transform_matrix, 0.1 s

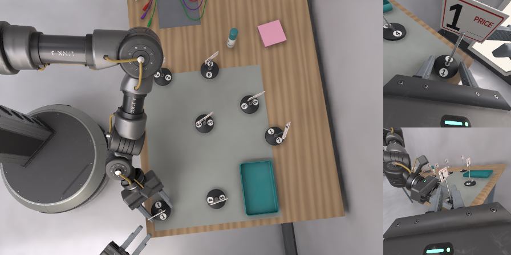R 612 158 95, 0 100 0, 100 0 0, 22. L 607 227 23, 79 -20 -58, -25 -97 0, 59. Camera 623 359 1037, -10 12 -99, 78 63 0
right matrix: 0.002 1.000 0.004 0.612 -0.002 -0.004 1.000 0.158 1.000 -0.002 0.002 0.095; gripper: 0.022
left matrix: 0.558 -0.252 0.790 0.607 -0.147 -0.968 -0.205 0.227 0.817 -0.002 -0.577 0.023; gripper: 0.059

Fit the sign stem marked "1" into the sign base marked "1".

right matrix: 0.001 1.000 -0.001 0.611 -0.001 0.001 1.000 0.149 1.000 -0.001 0.001 0.105
left matrix: 0.569 -0.167 0.805 0.606 -0.098 -0.986 -0.135 0.242 0.816 -0.002 -0.577 0.051; gripper: 0.049
